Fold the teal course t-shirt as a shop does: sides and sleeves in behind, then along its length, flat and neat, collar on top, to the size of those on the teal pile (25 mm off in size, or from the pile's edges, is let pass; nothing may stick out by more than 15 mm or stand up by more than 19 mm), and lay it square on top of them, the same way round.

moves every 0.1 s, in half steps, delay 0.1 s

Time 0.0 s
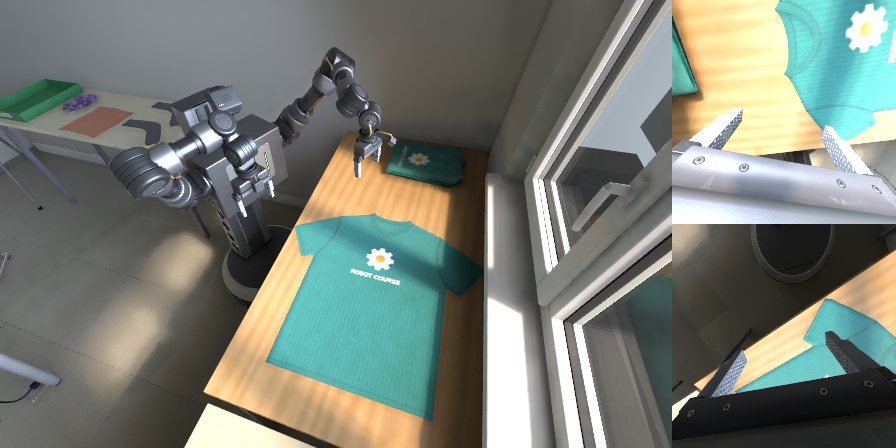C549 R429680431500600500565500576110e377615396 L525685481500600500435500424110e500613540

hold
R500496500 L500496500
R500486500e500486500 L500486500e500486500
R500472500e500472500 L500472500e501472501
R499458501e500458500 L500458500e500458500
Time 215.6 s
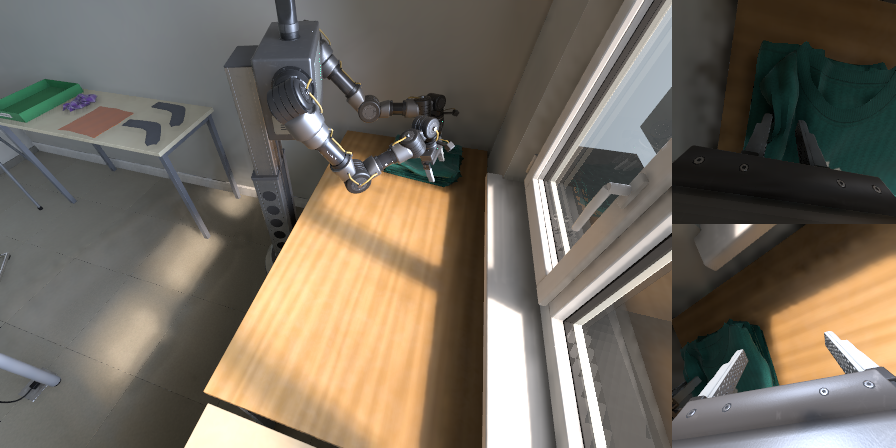C549 R598700494539592500451521415108e513684470 L624721574529595492465503406033e534671572

L506502517
L506504520
L506508520500500500503
L506512520
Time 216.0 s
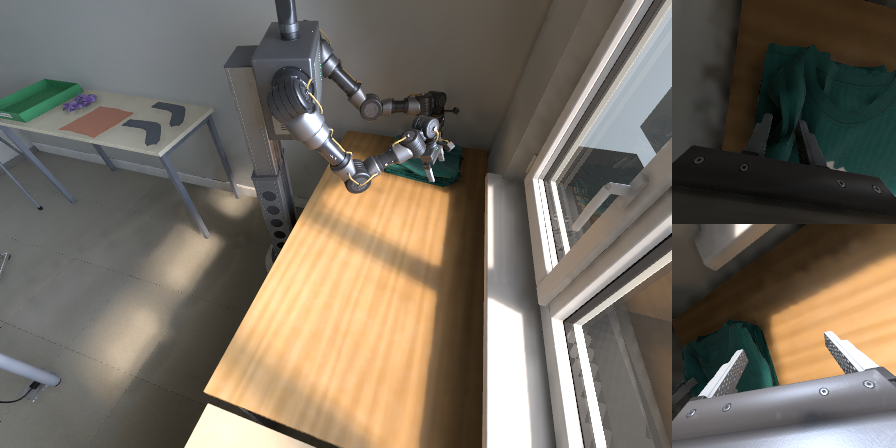C549 R598700494539592500451521415108e513684470 L625721577528595490465501406033e535670573

L506516517
L504518515
L503520511
L503520508
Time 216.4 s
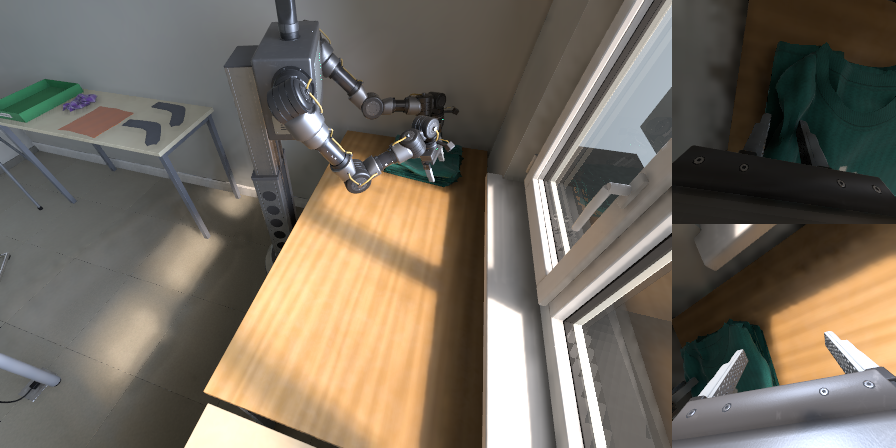C549 R598700494539592500451521415108e513684470 L626724581528595490465501406036e536669574

L501518504
L500516503
hold
L499506499
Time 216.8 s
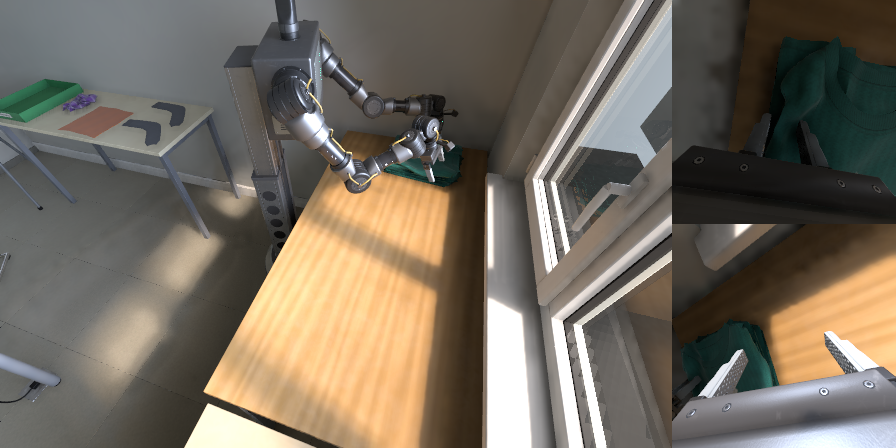C549 R598700494539592500451521415108e513684470 L627728582528595490465501406036e537668575

hold
hold
hold
hold
L500496500
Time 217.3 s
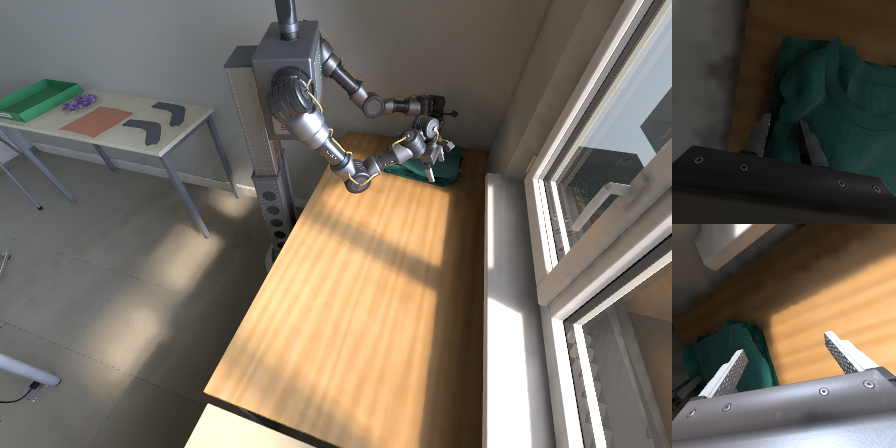C549 R598700494539592500451521415108e513684470 L627728582528595490465501406036e537669575

L500484500500500500503
L499468499
L497454497500500500514
L497446494e503496500
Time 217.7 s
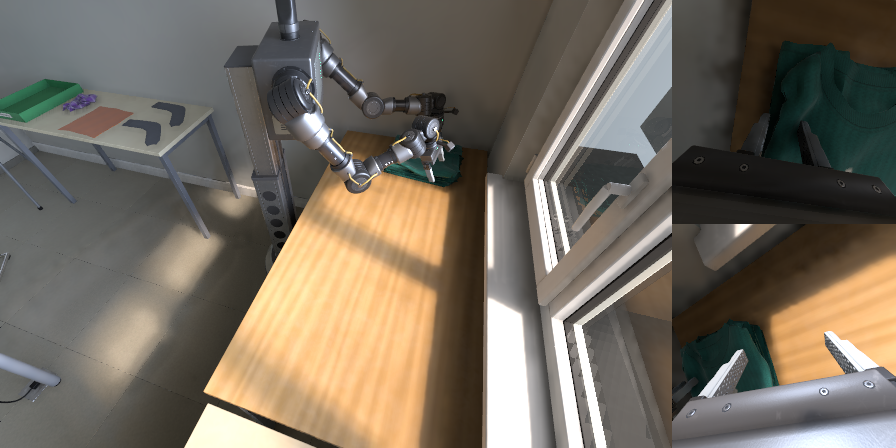C549 R598700494539592500451521415108e513684470 L627724582528595490465501406046e536669575

L496446490500500500514
L491446489
L486452492501500499517
L480452495500500497500
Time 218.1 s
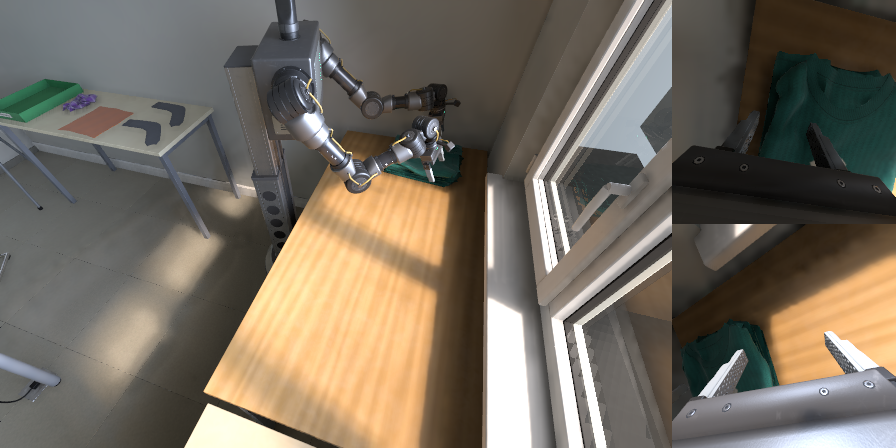C549 R598700494539592500451521415108e513684470 L625713580529595490465501406073e536669576

L473454496499500499521
L467456496497500497500
L466462498499500496512
L470472499499500496500
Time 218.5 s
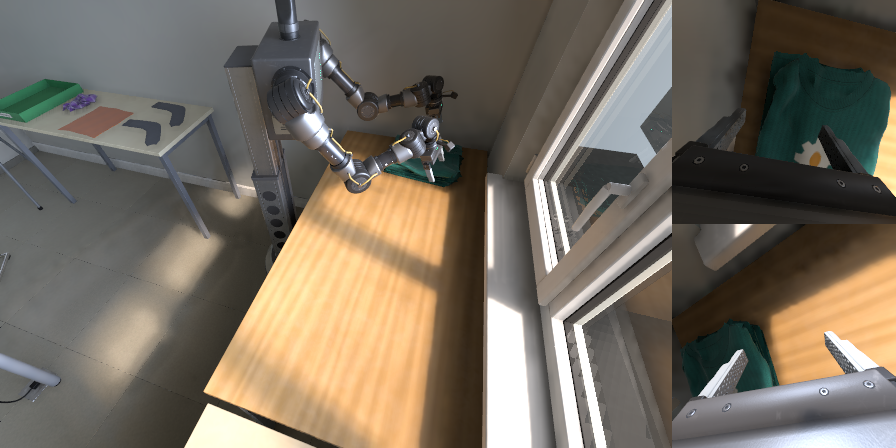C549 R598700494539592500451521415108e513684470 L620703579532594490465501406108e533673580

L477480500
hold
L496498499
hold
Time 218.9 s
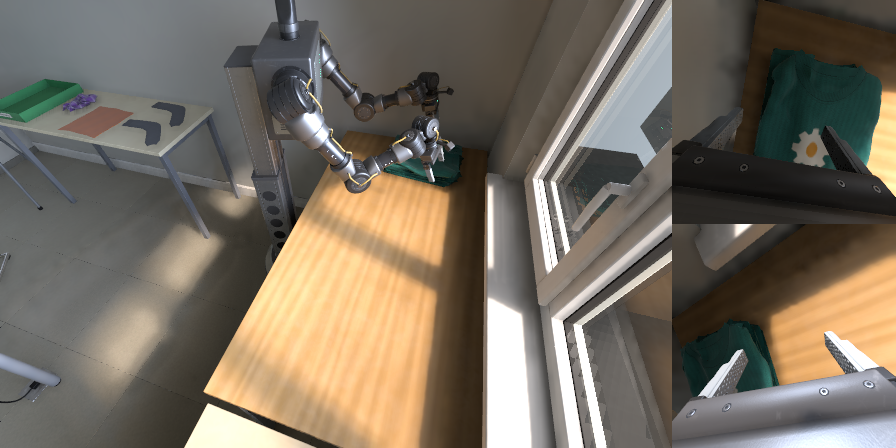C549 R598700494539592500451521415108e513684470 L616700579533594489465502406109e530676585

hold
hold
L517504500499500499482
L535510498499500499460
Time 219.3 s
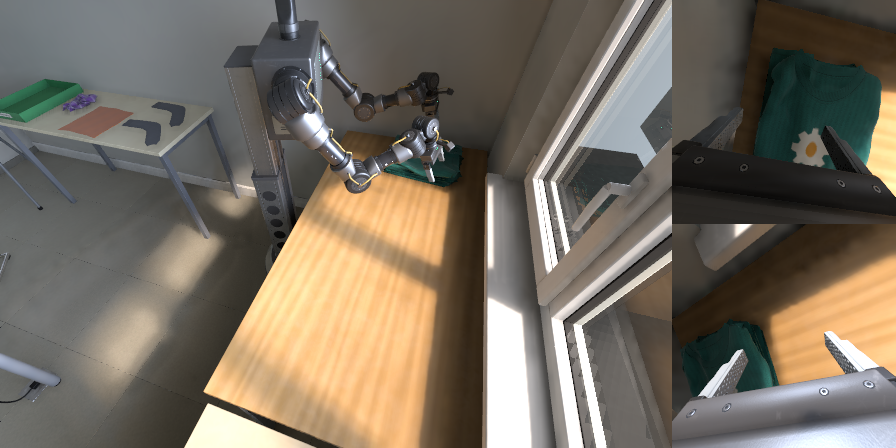C549 R598700494539592500451521415108e513684470 L616700579533594489465501406109e530676585

L551518494500500497460
L558524492500500497460
L559530493500500497460
L554532493500500497460
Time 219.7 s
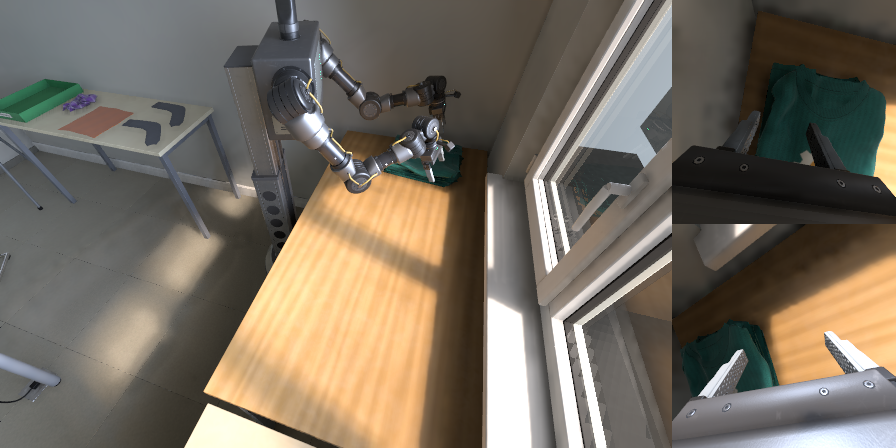C549 R598700494539592500451521415108e513684470 L626704578534593488465501406058e535671577

L545538494500500497469
L540540494500500497474
L530542495
L521542495
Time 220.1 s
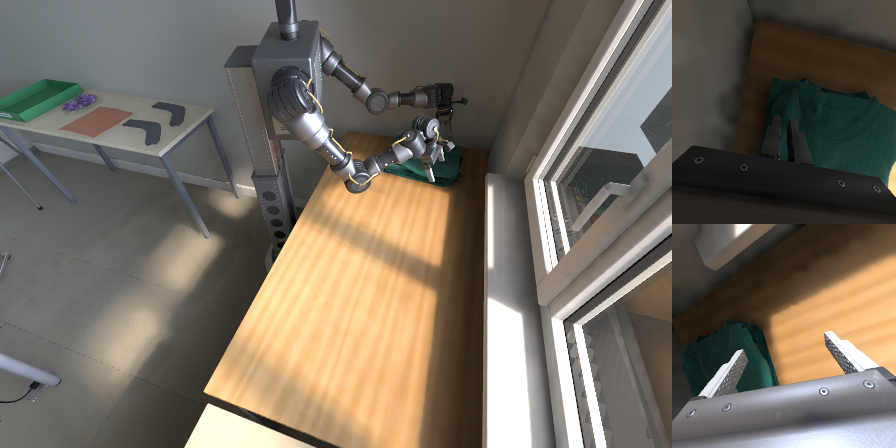C549 R598700494539592500451521415108e513684470 L635712577535593488465501406010e541663572

L513546496
L507546498
L501542499
L499536499499500499503
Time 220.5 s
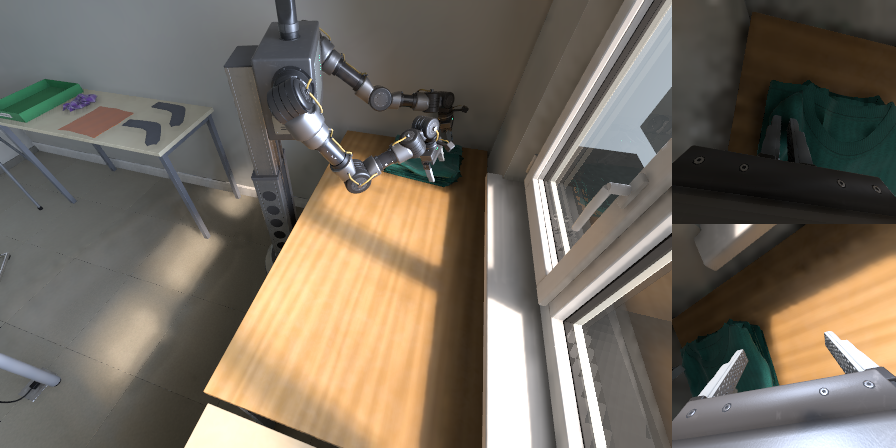C549 R598700494539592500451521415108e513684470 L638721576535593488465501406010e544660572

L499532496
L499528499501500499497
L499522499501500499496
L499516499500500500500
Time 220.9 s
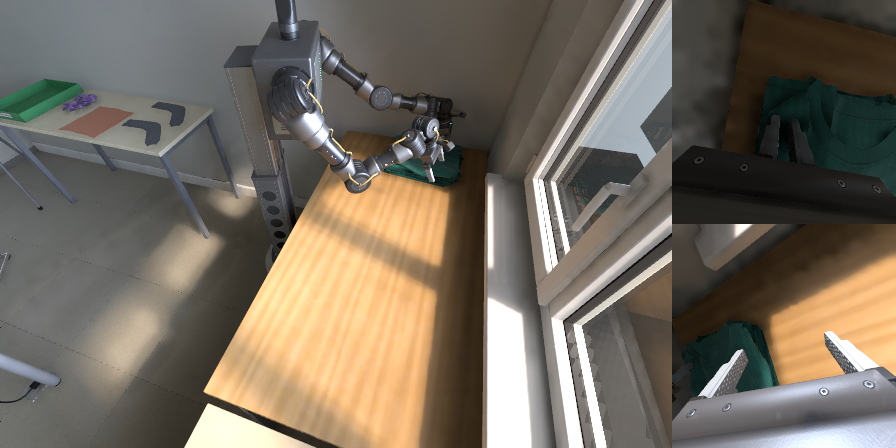C549 R598700494539592500451521415108e513684470 L638728576536593488465502406013e544660573

L499510499
L499508501499500501497
hold
hold
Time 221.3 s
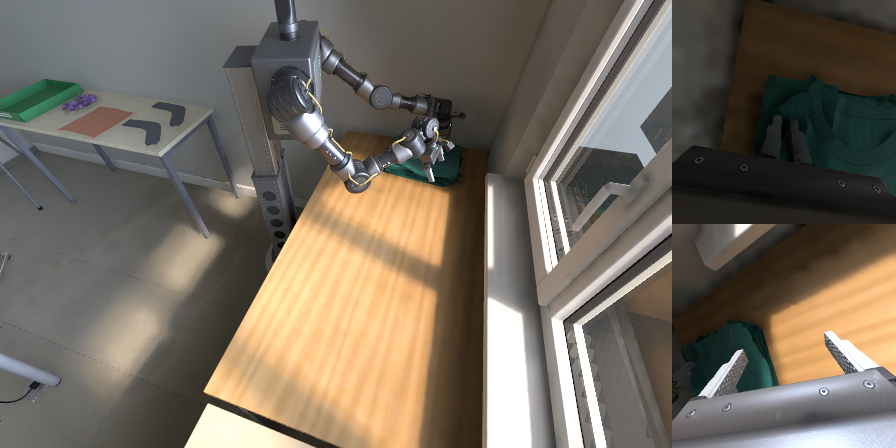C549 R598700494539592500451521415108e513684470 L638728575536592488465501406008e544659574

L499508501501500501506
hold
L499508501
hold
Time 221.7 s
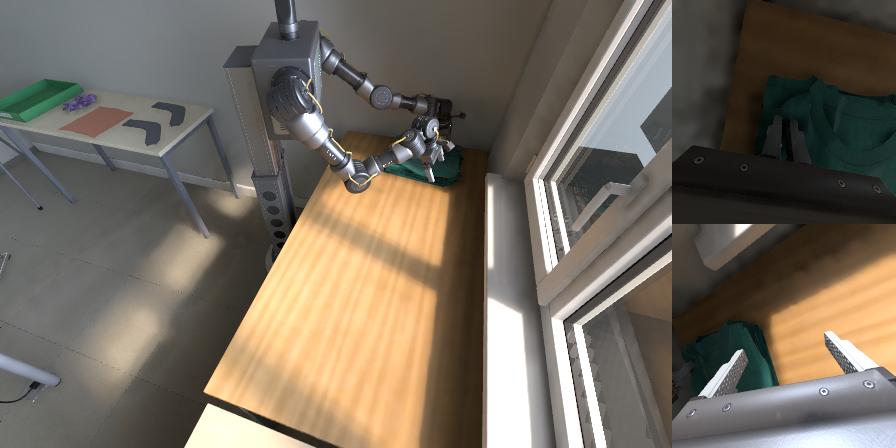C549 R598700494539592500451521415108e513684470 L638728576536593488465501406008e544659574

hold
L499498499
L497486500
L496474501
L490466504e494508486
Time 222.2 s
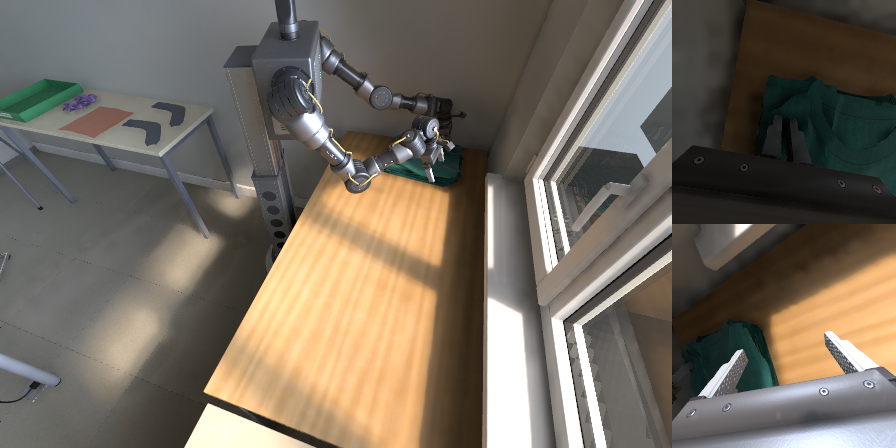C549 R598700494539592500451521415108e513684470 L638727576536593488465501406008e544660573

L483466509501500501500e491512489
L475476515501500504500
L471492519503500506500
L469508517502500507500
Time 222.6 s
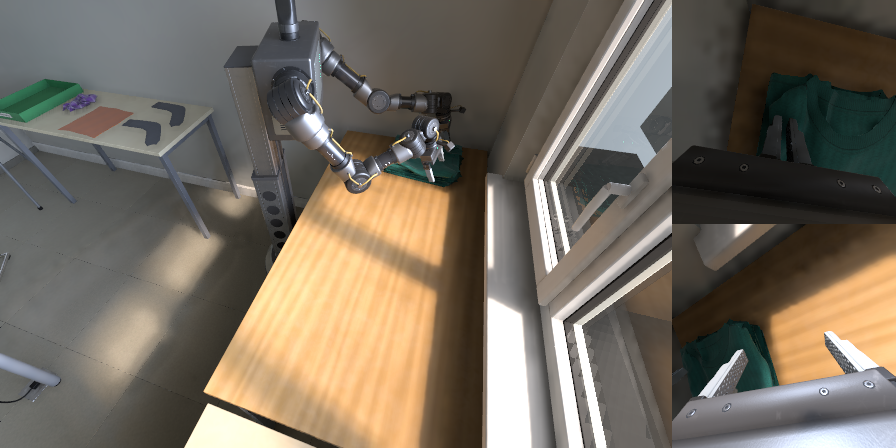C549 R598700494539592500451521415108e513684470 L635721577534593489465501406008e541663571

R500500500 L478520512
L487528502
L496530496501500501500
L497528494
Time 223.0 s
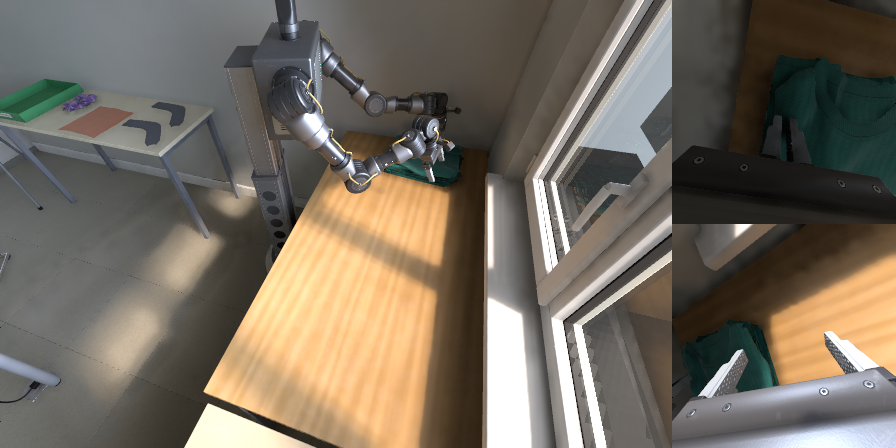C549 R598700494539592500451521415108e513684470 L630724580532594489465501406008e539666572

L499520499
L499516499
L500510500
hold
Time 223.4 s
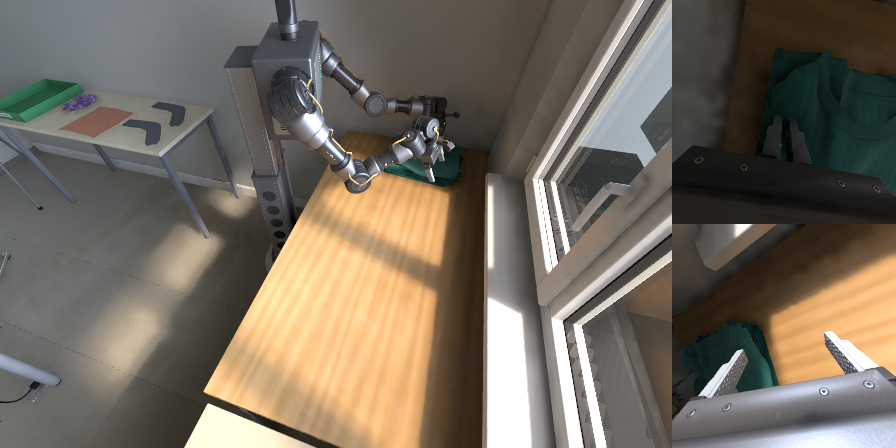C549 R598700494539592500451521415108e513684470 L630728579531594490465502406008e539666572

hold
L500498500
L497486500
L496474501
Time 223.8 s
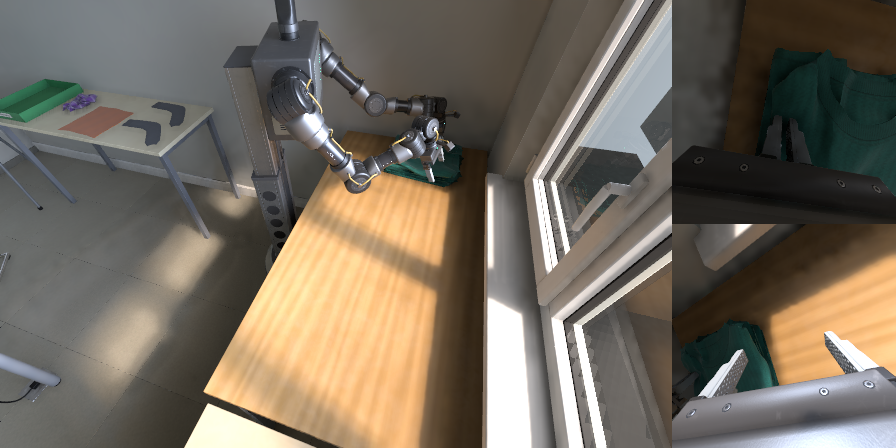C549 R598700494539592500451521415108e513684470 L630728579531594490465501406008e539666572

L492466506
L482468513501500501500
L475478517500500503500
L469492520500500503500
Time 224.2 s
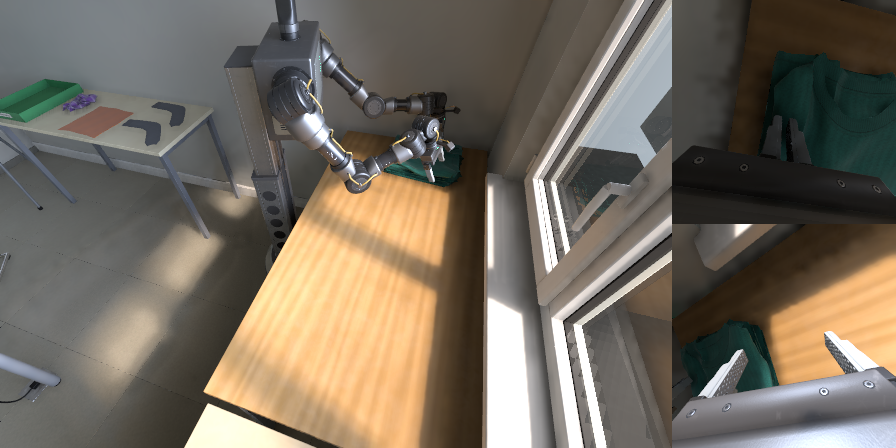C549 R598700494539592500451521415108e513684470 L628722580531595490465502406008e537668573

L469508520501500504500
L476520513
L487526502
L494530492
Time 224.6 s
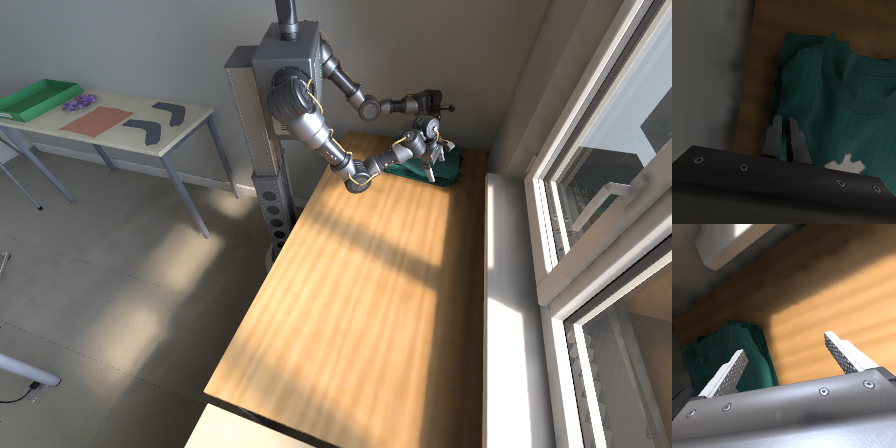C549 R598700494539592500451521415108e513684470 L622723584529595491465501406008e533673575

L496530490
L497522494
L499516499
hold
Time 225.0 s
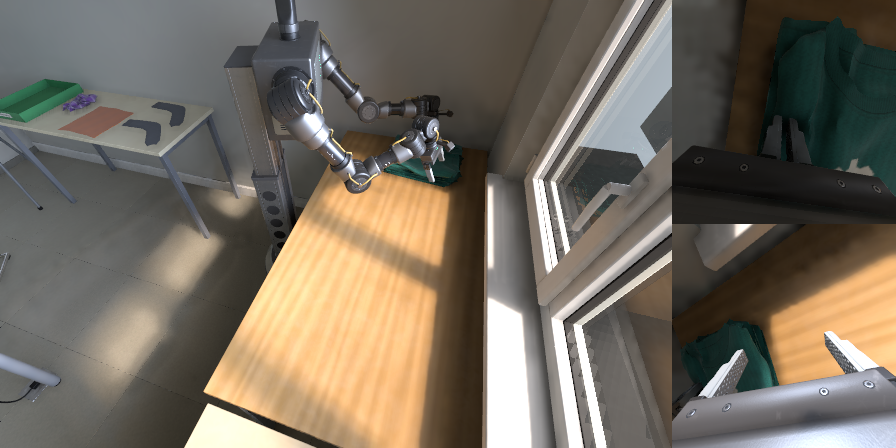C549 R598700494539592500451521415108e513684470 L621728582529595491465501406008e532673573

hold
hold
L500496500
L499484501
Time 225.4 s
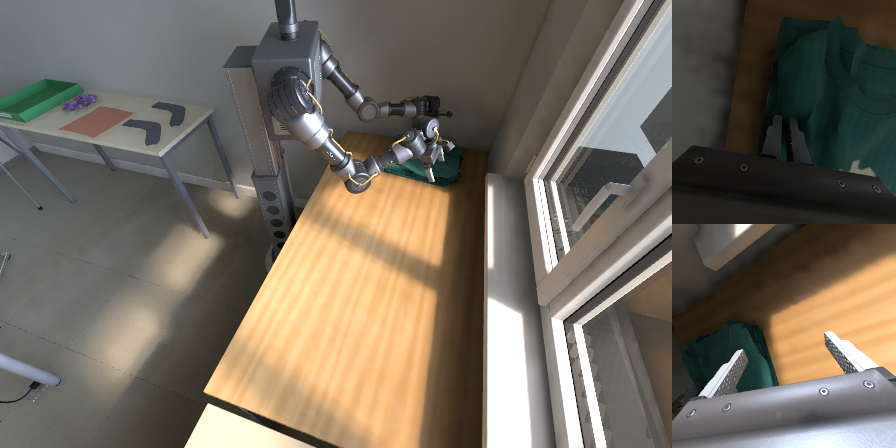C549 R598700494539592500451521415108e513684470 L621728583529595491465502406008e532673573

L494472503
L492466506
L483468512
L478476517
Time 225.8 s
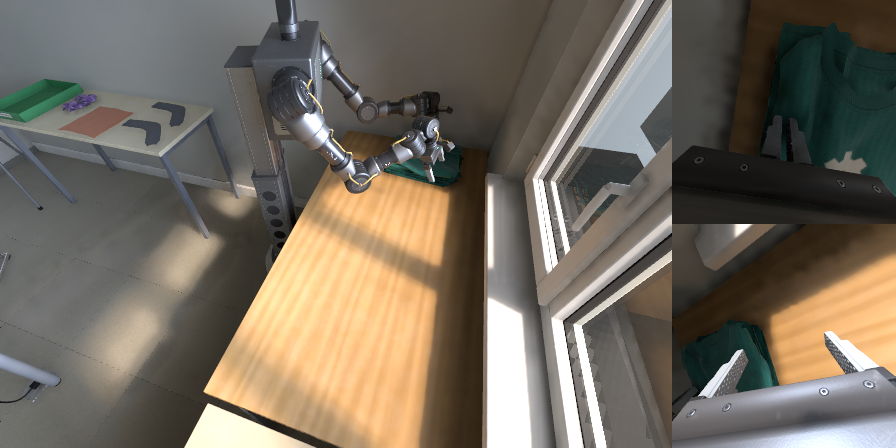C549 R598700494539592500451521415108e513684470 L620723583529595491465502406008e531674575

L469492520
L469506520
L476522510
L486530497
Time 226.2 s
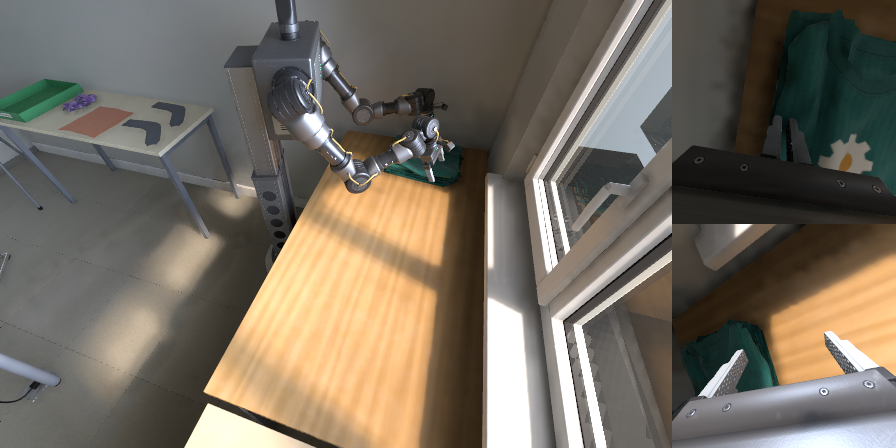C549 R598700494539592500451521415108e513684470 L614722587529595491465502406008e527678578

L493532490
L496528490
L499522496
L499516499
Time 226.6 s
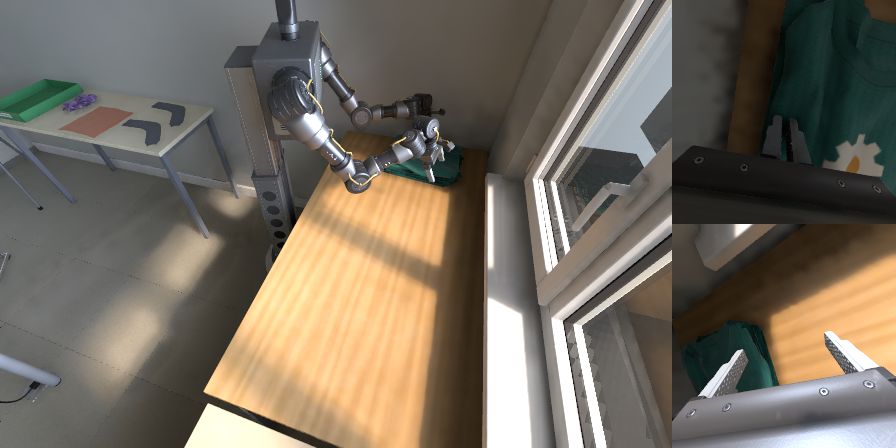C549 R598700494539592500451521415108e513684470 L613728586529595491465501406008e524680576

hold
hold
hold
L499500499
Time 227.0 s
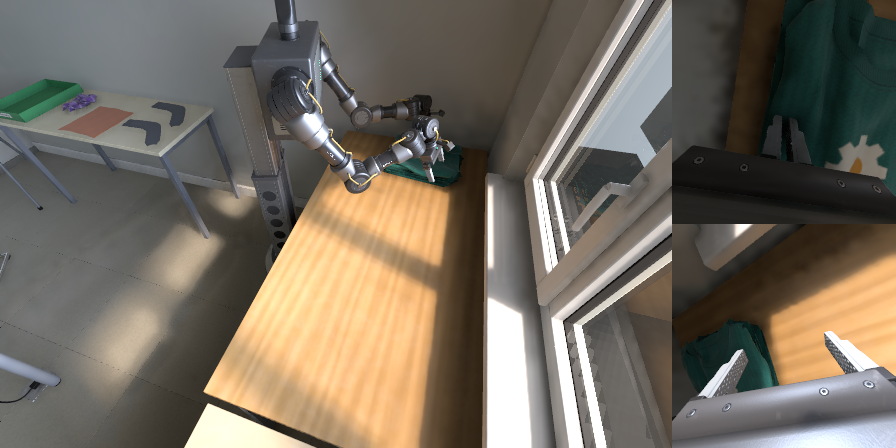C549 R598700494539592500451521415108e513684470 L613729586529595491465502406008e524680575

L499490499499500501504
L499474499
L499460499500500500528
L496454499
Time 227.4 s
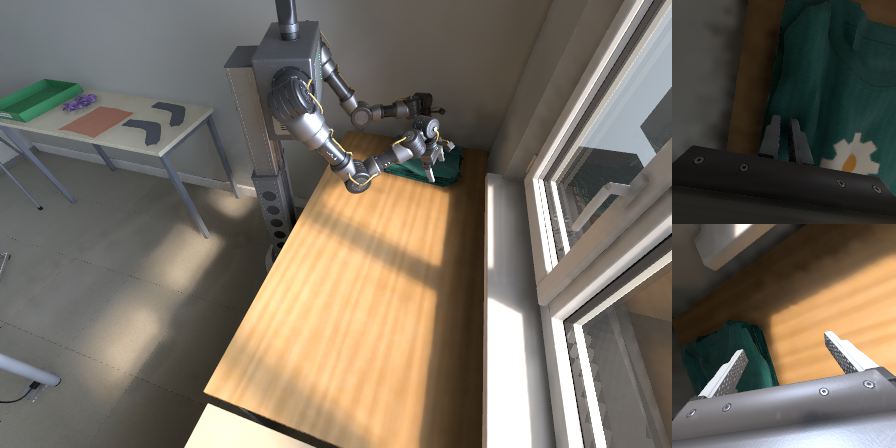C549 R598700494539592500451521415108e513684470 L613725586529595490465501406019e524680576

L491452497500500500531
L486454495
L483458495500500500528
L480460492
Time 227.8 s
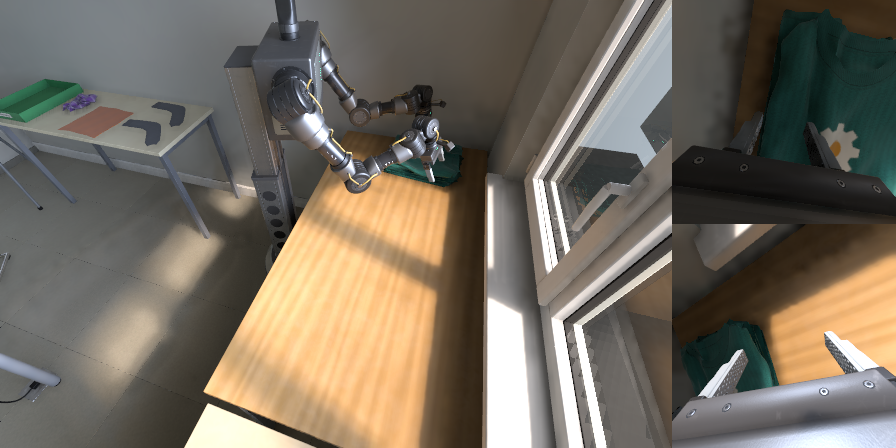C549 R598700494539592500451521415108e513684470 L610716585529595491465501406064e524681582

L476462490500500500529e498502537
L470462488
L470468488499502501518
L474476489
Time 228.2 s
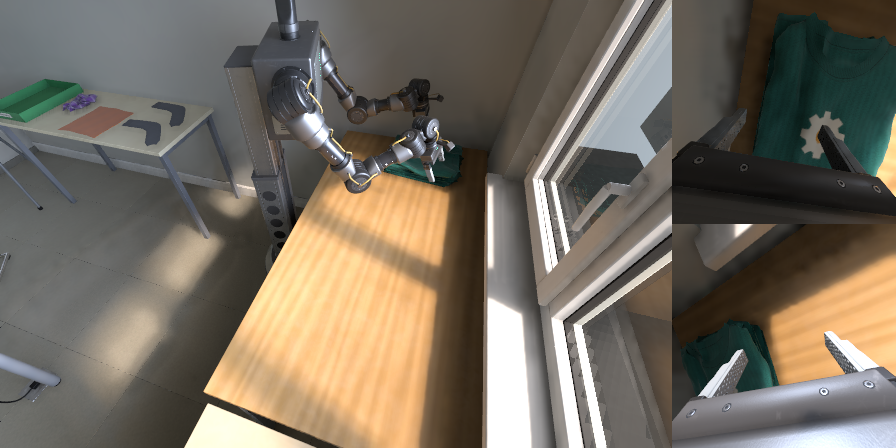C549 R598700494539592500451521415108e513684470 L605708583529595491465502406107e523682589

L481484490
L489492495
hold
hold
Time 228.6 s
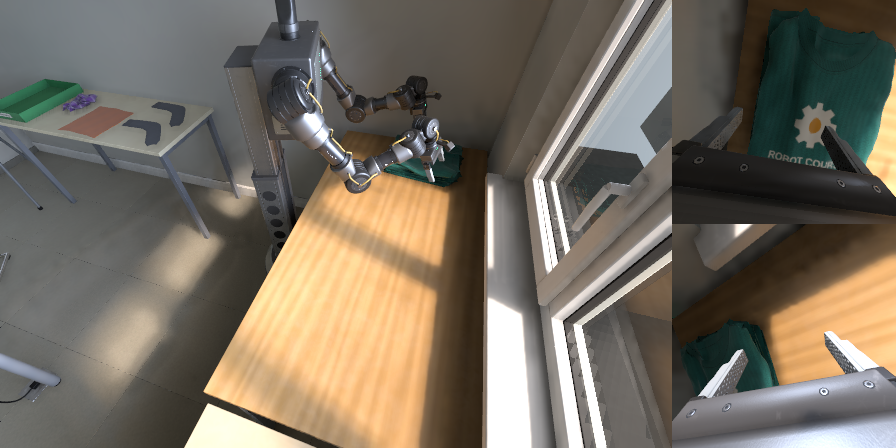C549 R598700494539592500451521415108e513684470 L602705581528595491465501406110e521683594

hold
L513500487500500500482
L525504474500500500460
L536510460500500500460
L543516453500500500460
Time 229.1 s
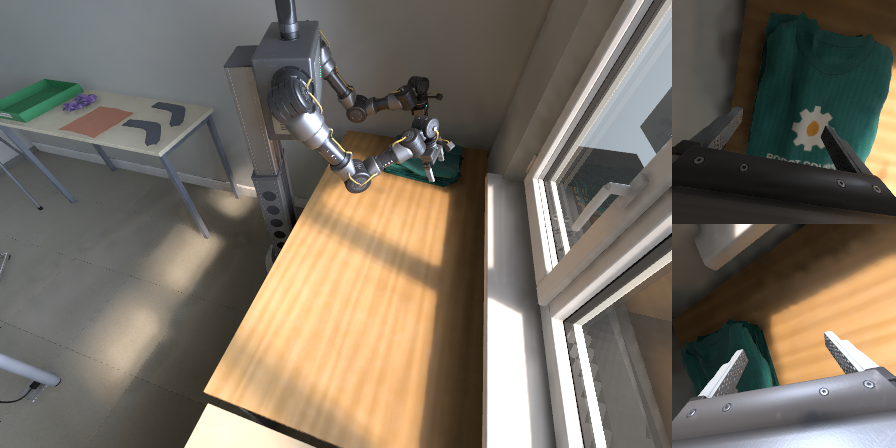C549 R598700494539592500451521415108e513684470 L604705579528595490465501406106e523682591

L543522453500500500460
L540524458501500499460
L533528466501498499460
L529532470501500499464
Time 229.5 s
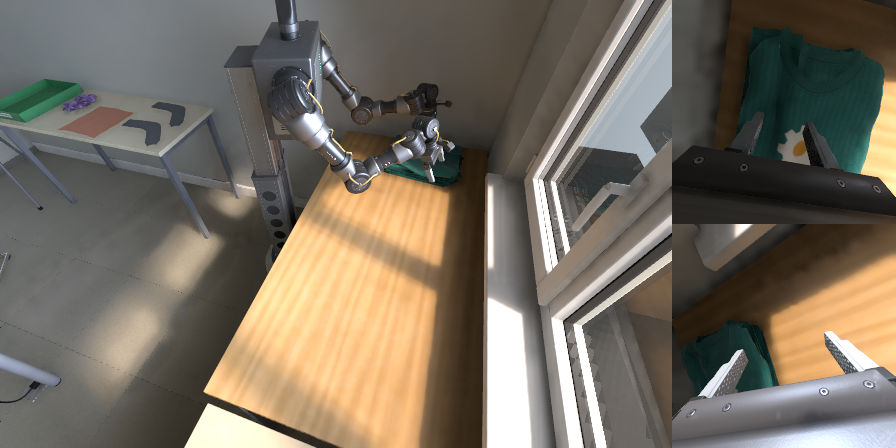C549 R598700494539592500451521415108e513684470 L613710570528596490465501406048e528677579

L522536477
L515536484499500499491
L508540491
L503542494
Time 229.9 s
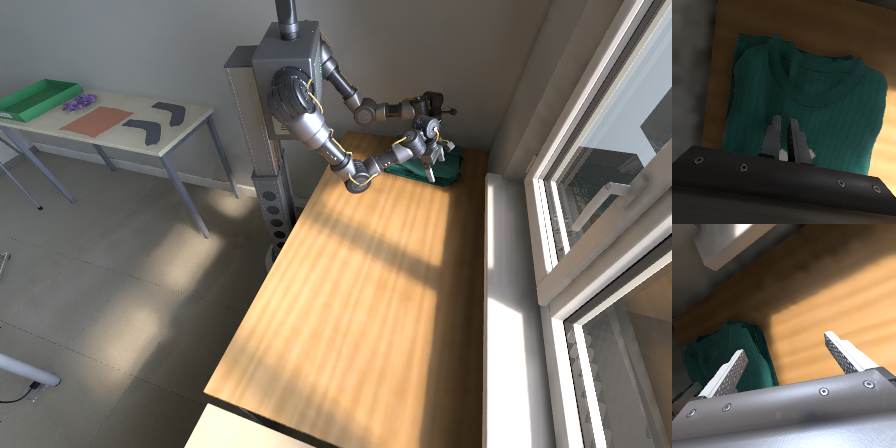C549 R598700494539592500451521415108e513684470 L618717565528595490465501406010e530674570

L500538500
L500532500
L499532501
L500528500
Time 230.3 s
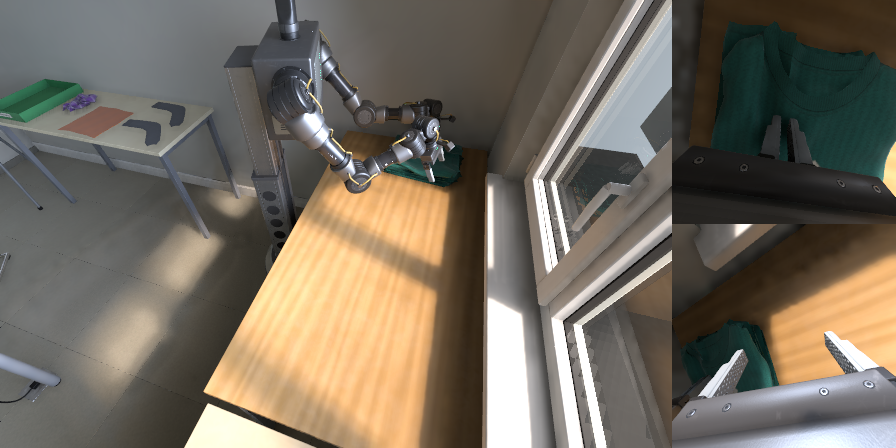C549 R598700494539592500451521415108e513684470 L618725564528595490465501406010e528674566

L500522500
L500514500
hold
hold
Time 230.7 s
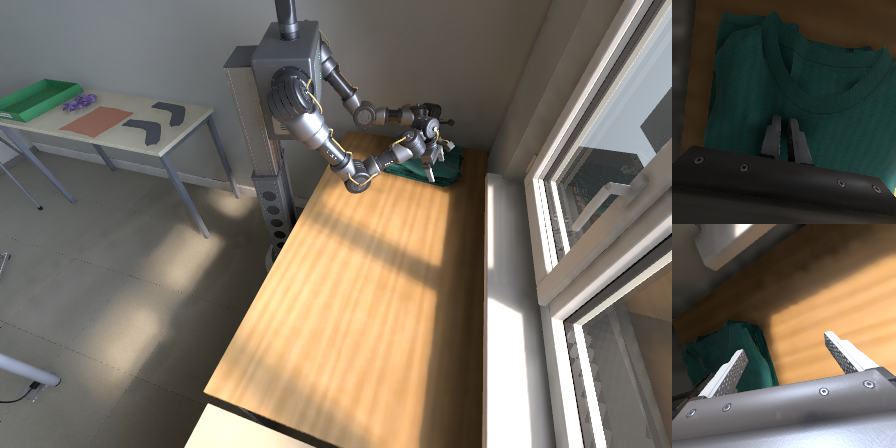C549 R598700494539592500451521415108e513684470 L618729564529595490465501406010e528674565

L500510500
L500510500501500501500
hold
hold
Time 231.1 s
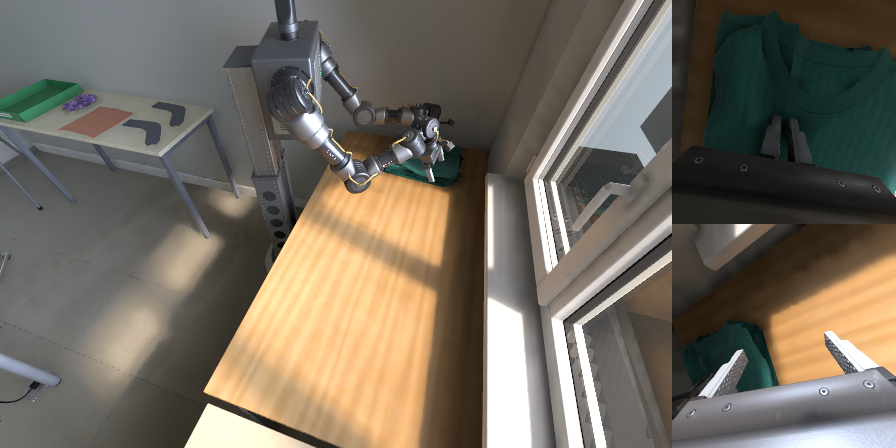C549 R598700494539592500451521415108e513684470 L618729564529595490465501406010e528674565

L500498500
L499486501
L494474503
L487462504
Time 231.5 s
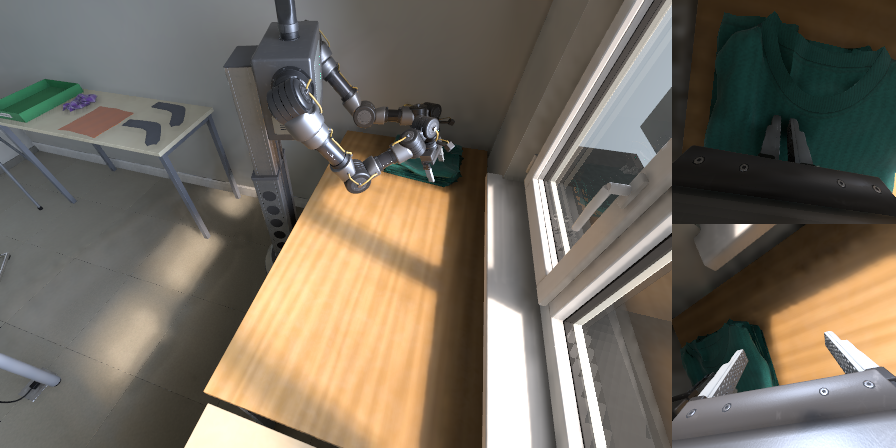C549 R598700494539592500451521415108e513684470 L618727564528595491465501406010e528674566

L472464509
L461476515
L451494516
L451508516
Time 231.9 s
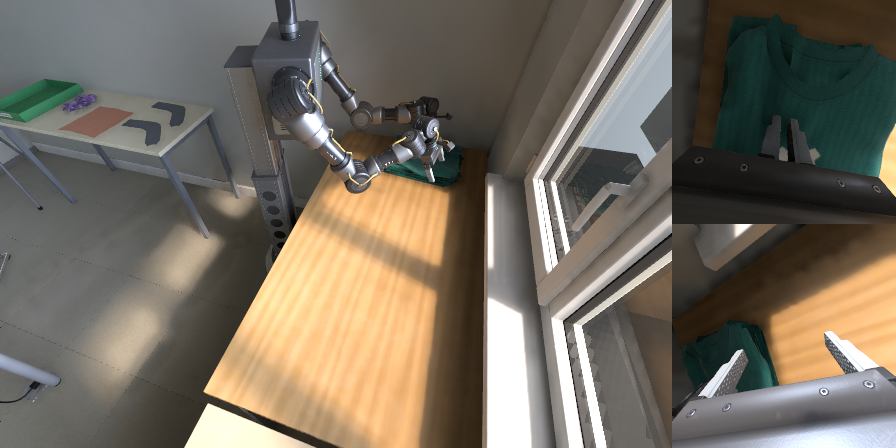C549 R598700494539592500451521415108e513684470 L613721566529595491465502406010e525678570

L463524512
L482532505
L494534500
L500530500e495498476
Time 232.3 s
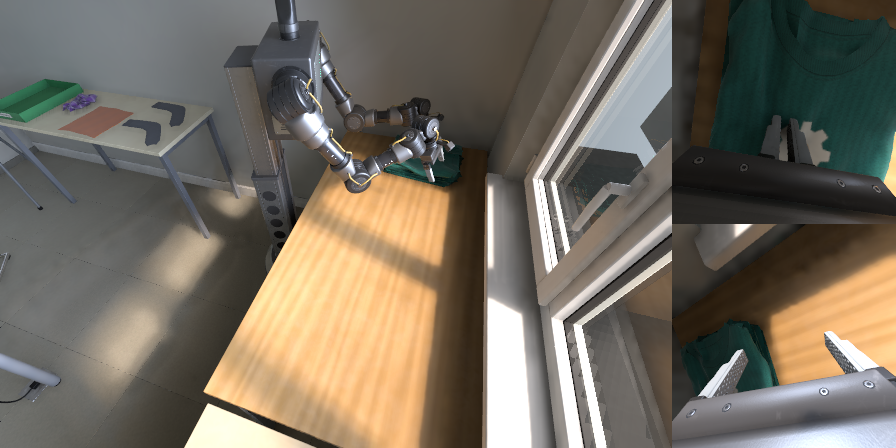C549 R598700494539592500451521415108e513684470 L606725568528595491465501406010e518683573

L500524500e500496480
L500516500
hold
hold
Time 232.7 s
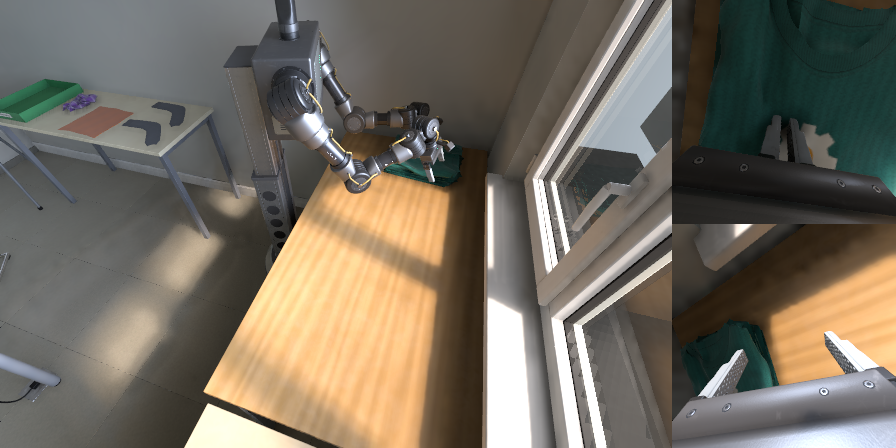C549 R598700494539592500451521415108e513684470 L606729568529595490465501406010e518683569

hold
L499500501
L499488501
L494474503
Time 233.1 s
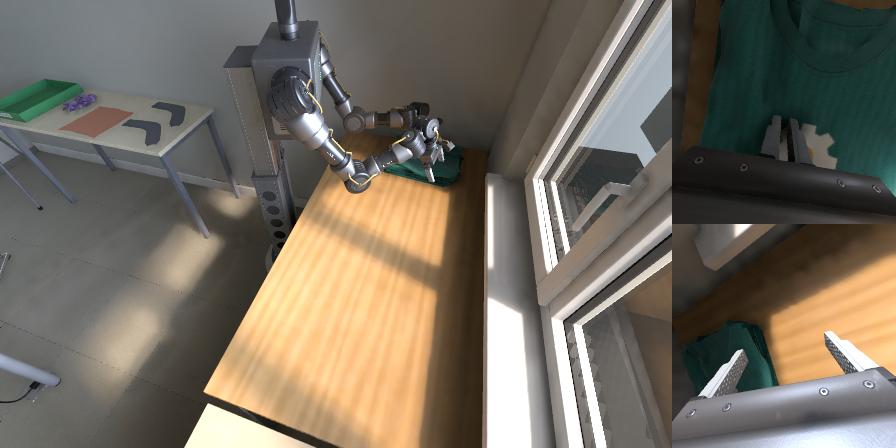C549 R598700494539592500451521415108e513684470 L606728568529595491465501406010e518683570

L486460506
L473464510
L461476515
L451492516
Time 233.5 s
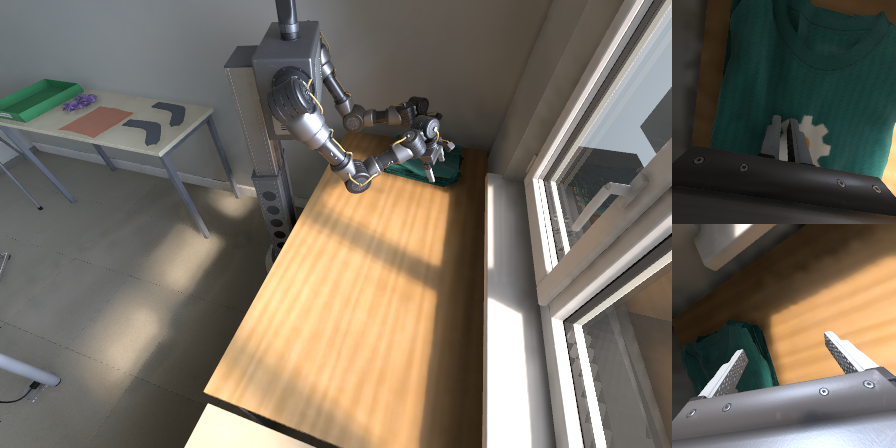C549 R598700494539592500451521415108e513684470 L603722569529595491465502406010e517685577

L449508518
L466522512
L483532506
L494534500
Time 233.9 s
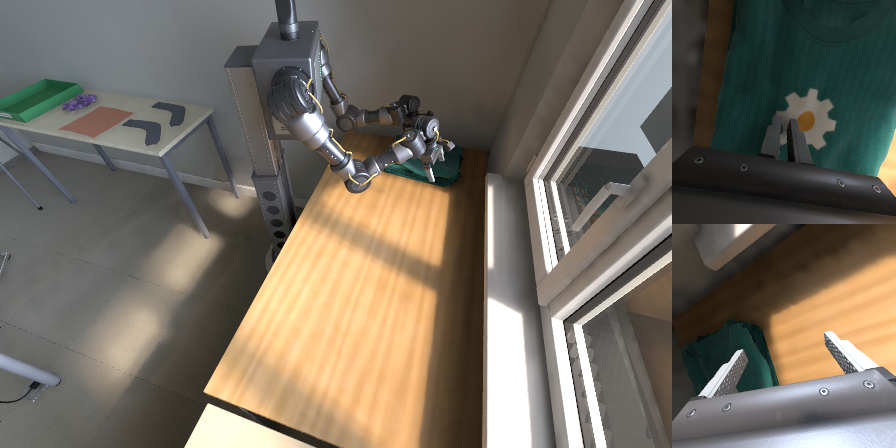C549 R598700494539592500451521415108e513684470 L594723573529595491465501406010e510689583

L499532499
L500524500
L500516500
hold
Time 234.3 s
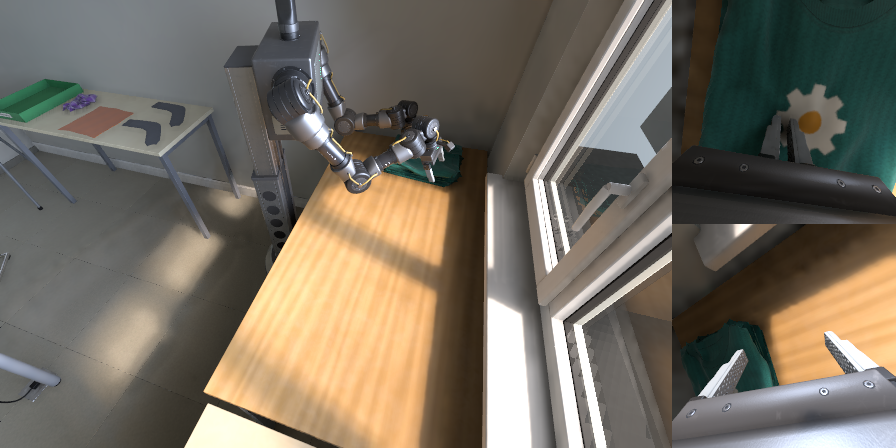C549 R598700494539592500451521415108e513684470 L594729572529595490465501406010e507690577

hold
hold
L500502500
L499494501
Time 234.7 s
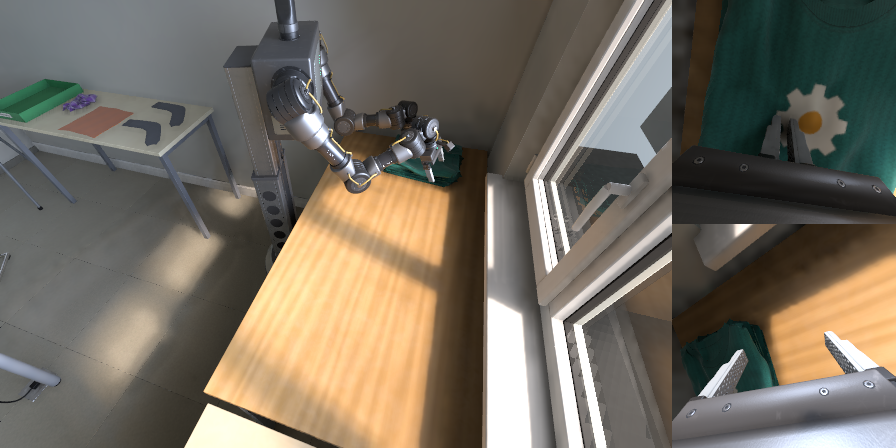C549 R598700494539592500451521415108e513684470 L594729572529595491465501406010e507690577

L501482501
L501468501500500500525
L506460503
L510462507500500500540
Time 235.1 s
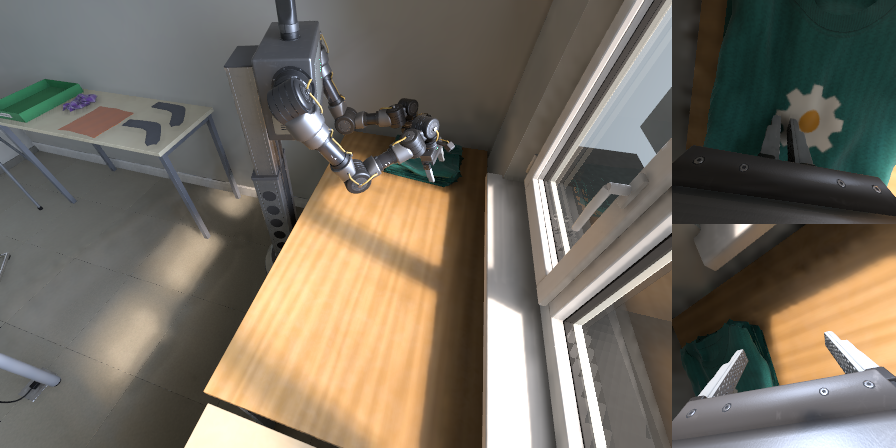C549 R598700494539592500451521415108e513684470 L594725572528595491465501406010e508690581

L519464510500500500540
L523470511499500501540
L524474512500500503540
L524478515500500503540
